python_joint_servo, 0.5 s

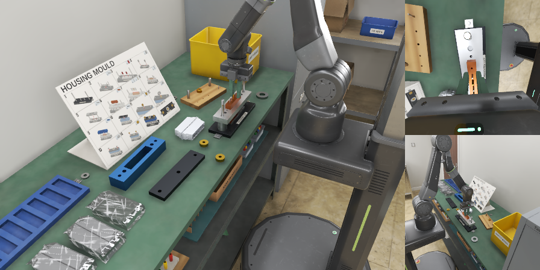R joints 1 30 117 0 33 -91, 388 -70 104, 0 0 -100, -100 0 0, 16. Torso joints 519. Base. Camera -60 1014 761, 39 -71 -59, -88 -47 -2
arm.servo_j([0.014, 0.527, 2.035, 0.003, 0.579, -1.586])
arm.gripper.move(0.016)
torso.move(0.519)
base.move(0.000, 0.000, 0.000)

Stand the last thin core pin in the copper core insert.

arm.servo_j([0.022, 0.487, 2.012, 0.003, 0.641, -1.594])
